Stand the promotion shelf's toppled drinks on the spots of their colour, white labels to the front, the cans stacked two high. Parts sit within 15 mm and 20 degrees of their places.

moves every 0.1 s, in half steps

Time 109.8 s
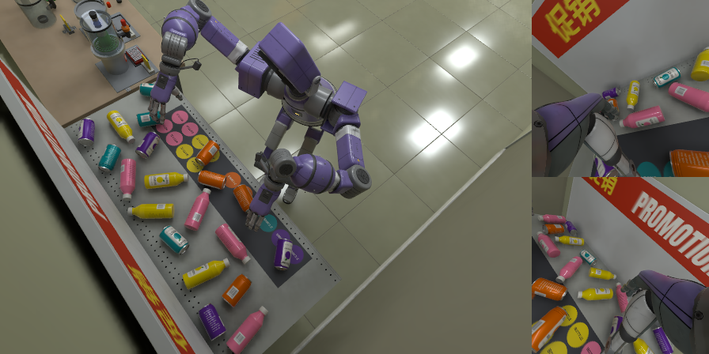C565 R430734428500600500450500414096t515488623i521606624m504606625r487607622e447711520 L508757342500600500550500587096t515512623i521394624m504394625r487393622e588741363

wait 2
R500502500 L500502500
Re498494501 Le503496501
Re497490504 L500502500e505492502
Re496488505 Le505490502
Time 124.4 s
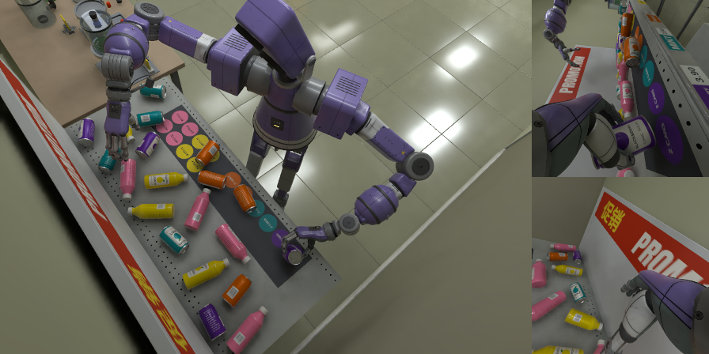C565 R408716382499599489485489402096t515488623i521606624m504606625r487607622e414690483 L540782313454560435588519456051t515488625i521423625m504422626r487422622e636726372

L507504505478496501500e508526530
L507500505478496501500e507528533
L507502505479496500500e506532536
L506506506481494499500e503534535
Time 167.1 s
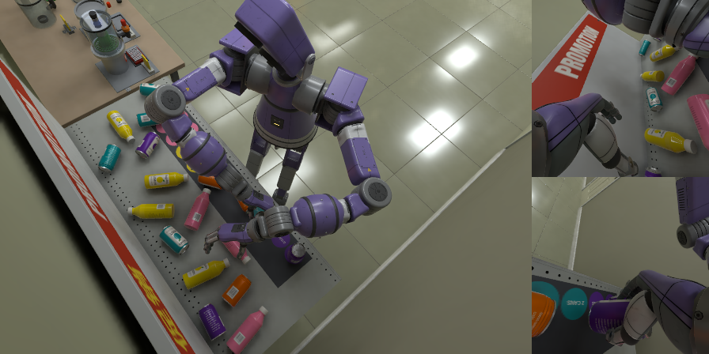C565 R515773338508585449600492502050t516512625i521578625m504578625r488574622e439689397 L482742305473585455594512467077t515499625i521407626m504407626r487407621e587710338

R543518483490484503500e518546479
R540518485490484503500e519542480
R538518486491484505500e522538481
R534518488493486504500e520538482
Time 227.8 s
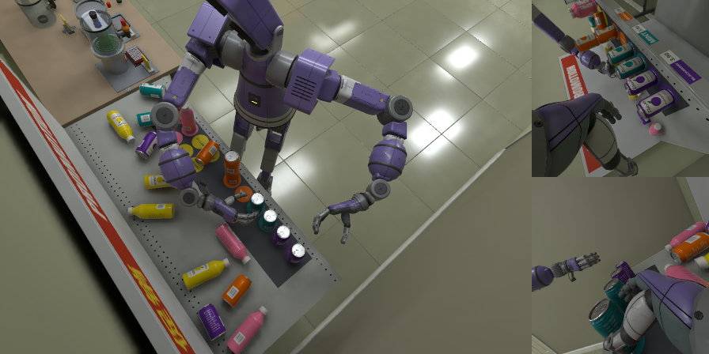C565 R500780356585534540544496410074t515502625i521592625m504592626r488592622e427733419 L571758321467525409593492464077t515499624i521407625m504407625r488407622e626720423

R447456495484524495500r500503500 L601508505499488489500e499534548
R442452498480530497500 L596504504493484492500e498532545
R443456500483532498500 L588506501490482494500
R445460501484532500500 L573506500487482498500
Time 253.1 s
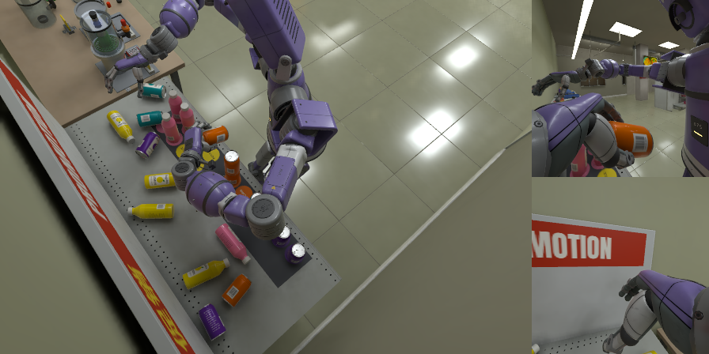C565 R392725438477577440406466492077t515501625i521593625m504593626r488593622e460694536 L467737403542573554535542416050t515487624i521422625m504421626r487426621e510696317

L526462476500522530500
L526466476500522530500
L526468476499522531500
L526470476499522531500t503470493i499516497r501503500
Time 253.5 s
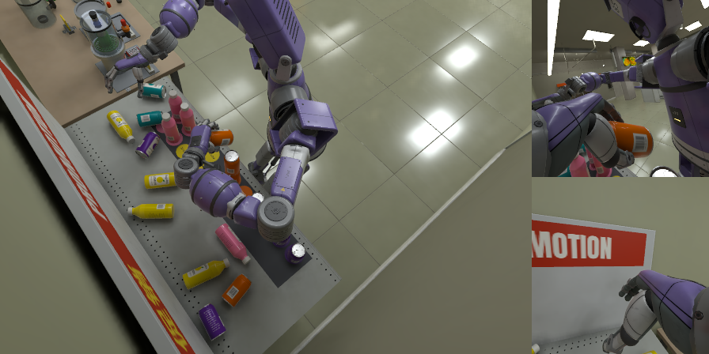C565 R392725438477577440406466492077t515501625i521593625m504593626r488593622e460694536 L472730397532582548510547412050t515487624i521422625m504421626r487426621e516694315

L529474477499522531500
L529476477500522530500
L528478475500522530500
L528480475499522531500
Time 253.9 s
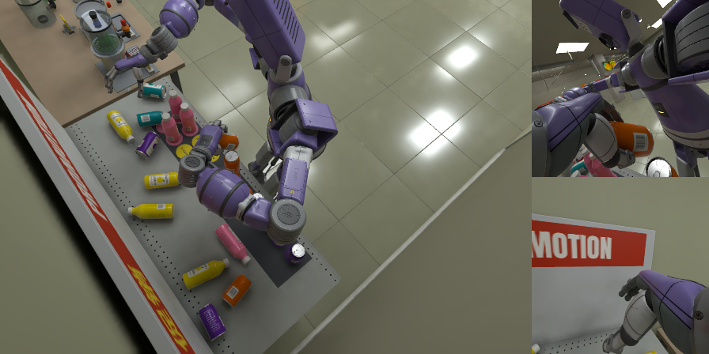C565 R392725438477577440406466492077t515501625i521593625m504593626r488593622e460694536 L478726391520588543484546413050t517487624i521422625m504421626r487426622e523694313

L528482475499522531500
L529484477499522531500
L530488476499522531500t500470493r500504500
L529492477498522529500
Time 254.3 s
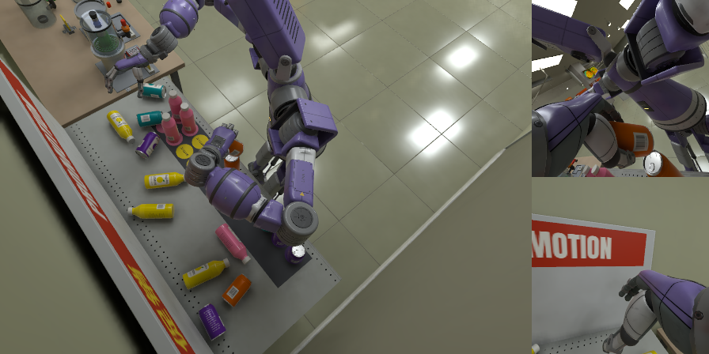C565 R392725438477577440406466492077t515501625i521593625m504593626r488593622e460694536 L484723386505591540460539417050t517487624i521422625m504421626r487426622e530696312

L529494477498522529500
L528496475498524529500
L529498477498524529500
L527504478495524528500t499470493r501505499
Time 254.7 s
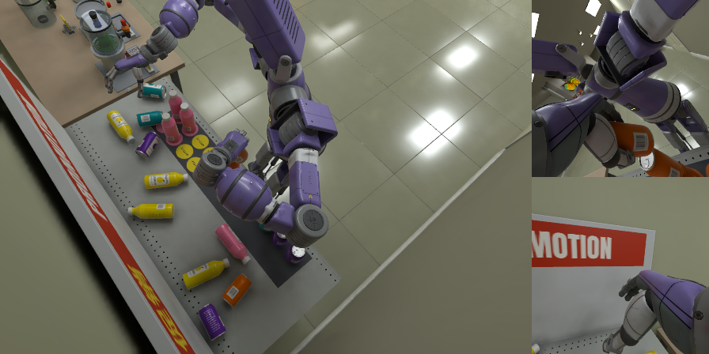C565 R392725438477577440406466492077t515501625i521593625m504593626r488593622e460694536 L489723381491592539438526426050t517487624i521422625m504421626r487427622e536698312

L527510478495524528500
L525518479496524525500
L524526482495524524500
L523542483496522521500
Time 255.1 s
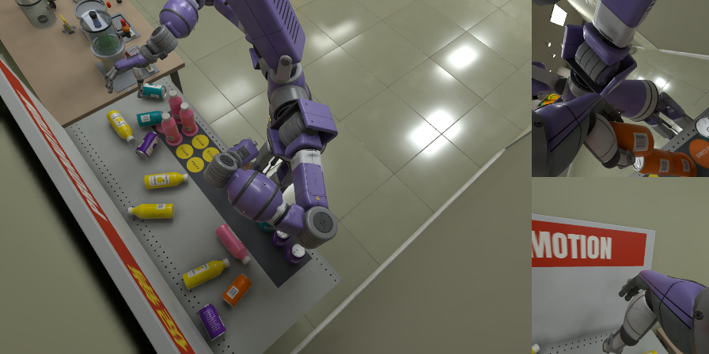C565 R392725438477577440406466492077t515501625i521593625m504593626r488593622e460694536 L494728376480590539422509438050t517487624i521422625m504421626r487427622e543702311

L519558485495520519500
L514570488493516513500
L508576493497510506500
L503576498499504503500t498470493
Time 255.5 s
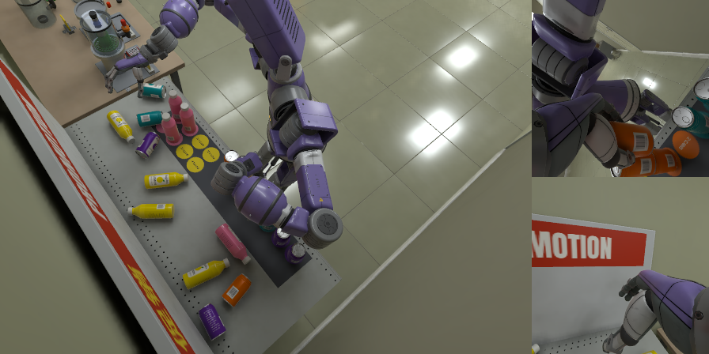C565 R392725438477577440406466492077t515501625i521593625m504593626r488593622e460694536 L496744374477589539416501446050t517487624i521422625m504421626r487427622e548706312

L500574500
L500568500
L500564500
L500560500
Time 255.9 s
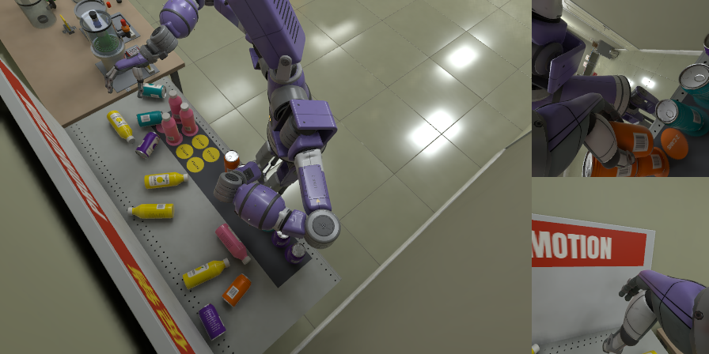C565 R392725438477577440406466492077t515501625i521593625m504593626r488593622e460694536 L496758374477589539416501446050t516487624i521422625m504421626r487427622e548707312

L500558500
L502552499
L502550499
L500544500
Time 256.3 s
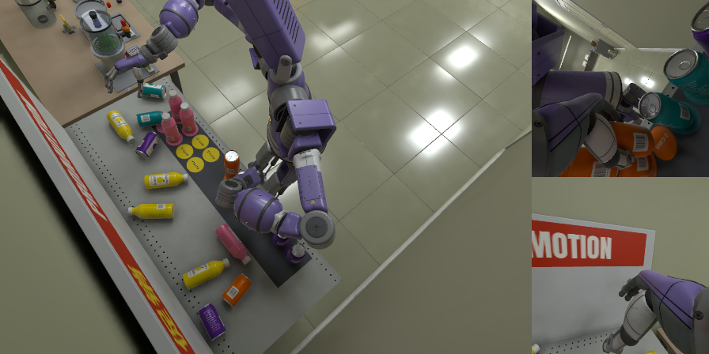C565 R392725438477577440406466492077t515501625i521593625m504593626r488593622e460694536 L497770374476589538416501446050t516487624i521422625m504421626r487427622e546708312

L500540500
L500536500
L500534500
L502528499
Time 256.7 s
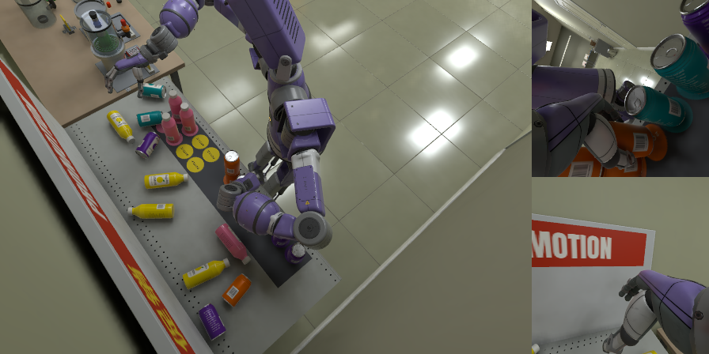C565 R392725438477577440406466492077t515501625i521593625m504593626r488593622e460694536 L496780374477589538416501446050t516487624i521422625m504421626r487427622e543709311

L502524499
L500522500
L500518500
L500512500
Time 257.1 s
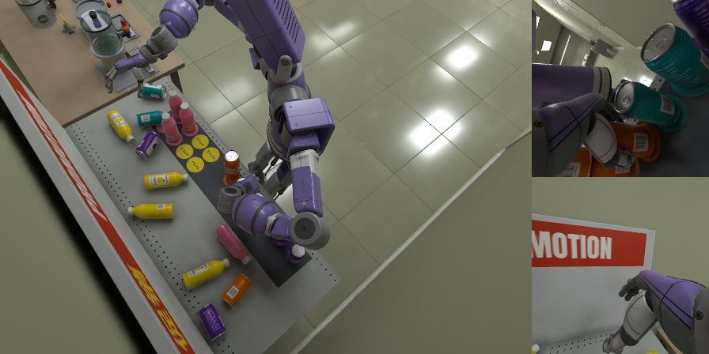C565 R392725438477577440406466492077t515501625i521593625m504593626r488593622e460694536 L497785374477589538416501446050t516487624i521422625m504421626r487427622e541710311

L500510500t497470493m501511497
hold
hold
hold
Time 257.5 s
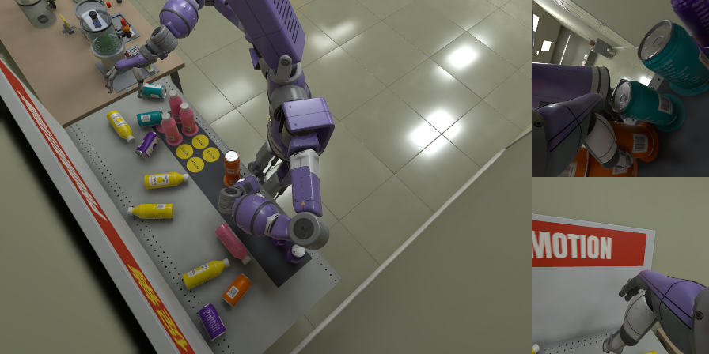C565 R392725438477577440406466492077t515501625i521593625m504593626r488593622e460694536 L497786374476589538416501446050t514487624i521423625m504421626r487426622e540710311

L500500500500498500500t499484498i500508499m500505499r500502500
Lt501500500i500499500m500500501r500501500
L500500500500498500500t500501500m500499500r500499500
Lt500501500i500498500m500499500r500498500
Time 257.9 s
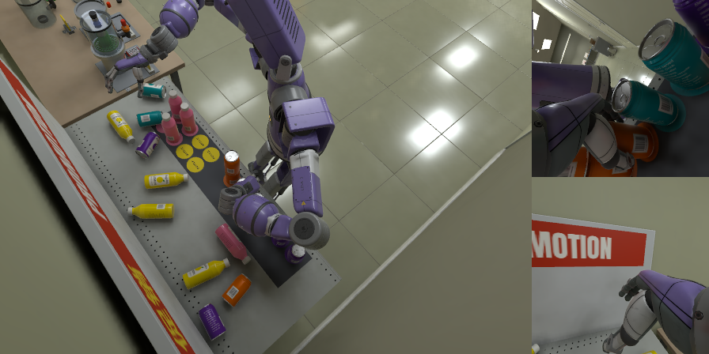C565 R392725438477577440406466492077t515501625i521593625m504593626r488593622e460694536 L497786374476589538416501445054t514490624i521421625m504420626r487425622e541710311

Lt500501500i500498500m500498499r500498500
L501498497
L503488494500502500500t500506500i500494500m500493500r500490499
L506476490t500510500i500488500m500489500r501489500
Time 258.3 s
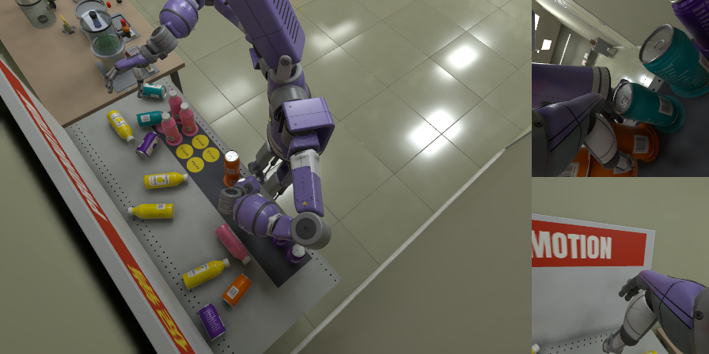C565 R392725438477577440406466492077t515501625i521593625m504593626r488593622e460694536 L497785374476589538416501446059t514491624i521418626m504417625r487421622e542710311

L510458485i500488500m500490500r501484499
L514440481t501505500
L516422475r500494499
L516408475504498500500
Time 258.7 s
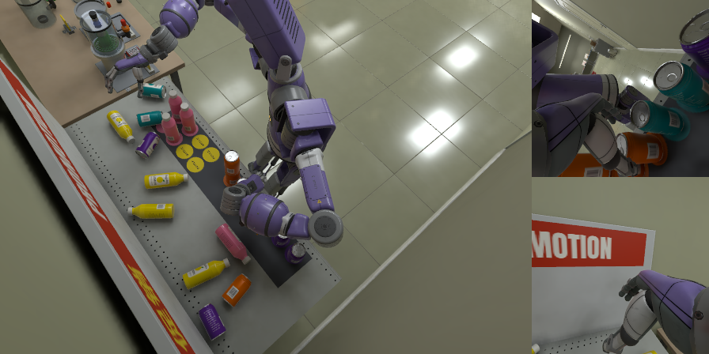C565 R392725438477577440406466492077t515501625i521593625m504593626r488593622e460694536 L500769368476589538416501446078t515500624i521406626m504407625r488406621e552709313

L505404488514494497500
L489406504521488493500e510504501
L473416517526484490500e492502498
L462434526531480490500
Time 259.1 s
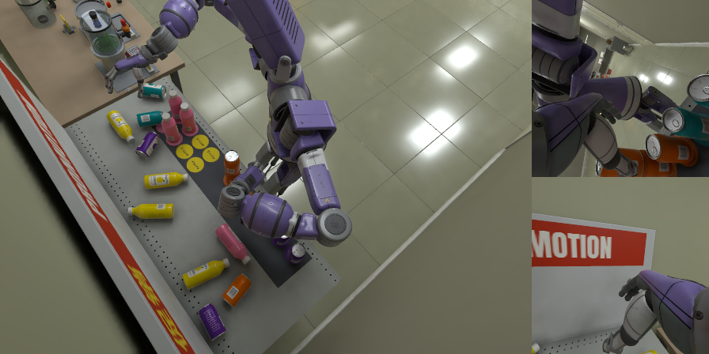C565 R392725438477577440406466492077t515501625i521593625m504593626r488593622e460695536 L497750370476583550422514439079t515500624i521406626m504407625r488406621e556709314

L455448530529478491500
L451458532529476491500
L450466533529474491500
L449472531526474490500
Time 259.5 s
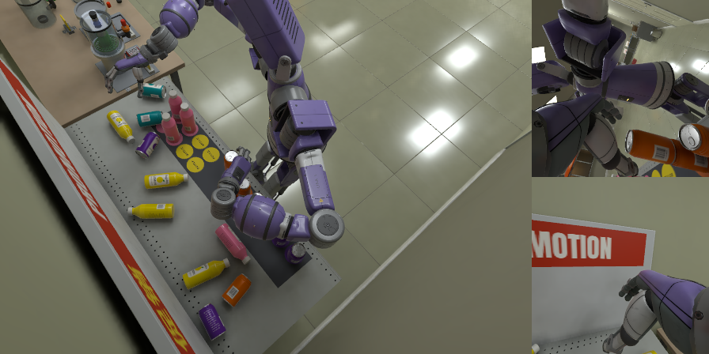C565 R392725438477577440406466492077t515501625i521593625m504593626r488593622e460694536 L486741378472573562436534431079t515500624i521406626m504407625r488406621e551708312

L448478529524474489500
L446482530524472489500
L445486528522472490500
L443490529521470488500
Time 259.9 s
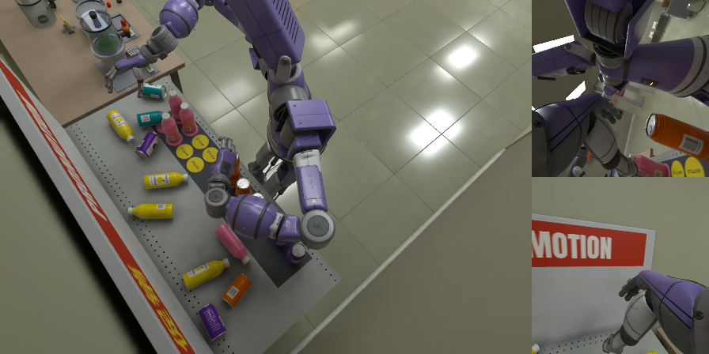C565 R392725438477577440406466492077t515501625i521593625m504593626r488593622e460694536 L474737385465566567455551427079t515500624i521406626m504407625r488406621e545707312

L443492529519470489500
L443494529518470488500
L442498528517470486500e469492499
L440500529517470486500
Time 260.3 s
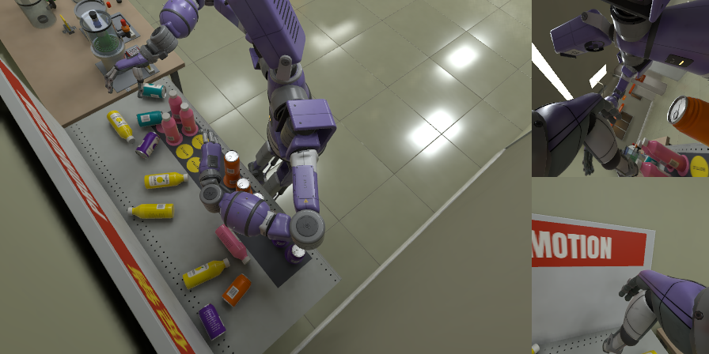C565 R392724438477577440406466492077t515501625i521593625m504593626r488593622e460694536 L461735391457561567478565427079t515500624i521406626m504407625r488406621e539706311

L439502530516468487500
L440508529514468483500
L440506529514470483500
L439508527513470482500
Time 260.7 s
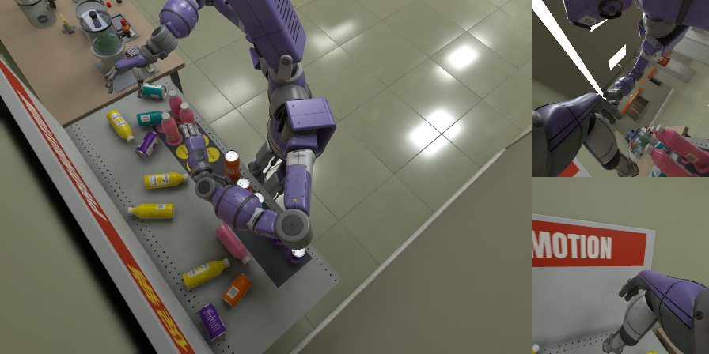C565 R392725438477577440406466492077t515501625i521593625m504593626r488593622e460694536 L449736397450560563500573431079t515500624i521406626m504407625r488406621e530706312

L438512528510468481500
L436514529508470482500
L436518529507470480500
L436520529506470478500
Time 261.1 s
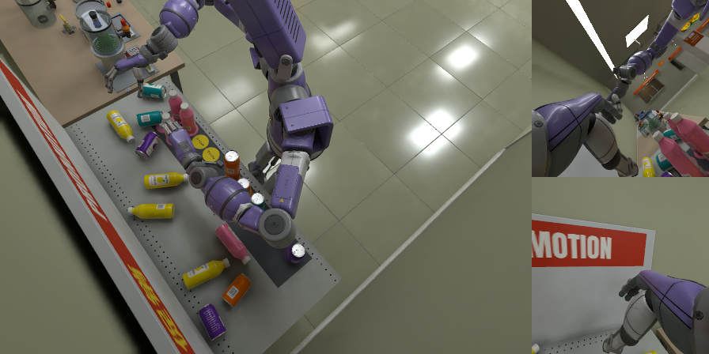C565 R392725438477577440406466492077t515501625i521593625m504593626r488593622e460694536 L433740404447565554531574440079t515500624i521406626m504407625r488406621e519711314

L439524530505472476500
L437528531504474475500
L436530529503474473500e447576536
L438532528501474472500e443566541
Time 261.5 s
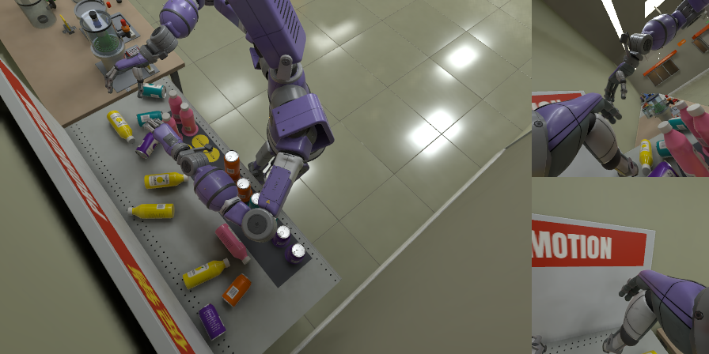C565 R392725438477577440406466492077t515501625i521593625m504593626r488593622e460694536 L420747410452575546556566451079t515500624i521406626m504407625r488406621e508725320

L437540531500476470500
L437542531498480471500
L441548533496482468500
L445556533495486466500
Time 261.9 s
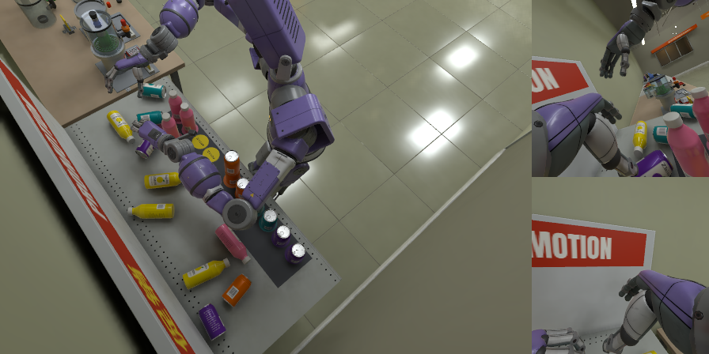C565 R392725438477577440406466492077t515501625i521593625m504593626r488593622e460694536 L407758417466586538577549459079t515500624i521406626m504407625r488406621e493733330

L451560532496490468500
L459560530495492471500
L470558524494496476500
L477558520494498481500
